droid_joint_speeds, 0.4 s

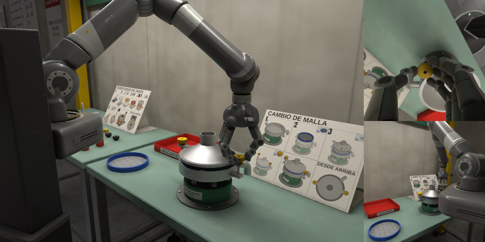R joints 26 46 -45 102 26 58 140, 346 -476 194, 0 0 -100, -42 91 0, 33, tips 0 -27 174, 30 19 175, 0 29 178, -30 17 175. Torso joints 866. Base. Camera -536 -652 542, 89 38 -25, 39 -92 -2

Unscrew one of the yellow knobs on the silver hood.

[0.41, -0.20, 0.58, -0.01, -0.51, -0.22, -1.76, 0.88, 0.000, -0.020, 0.013, 0.000, 0.007, 0.003, 0.000, 0.005, 0.003, 0.000, 0.006, 0.004, -0.001, 0.000, 0.000, 0.000]
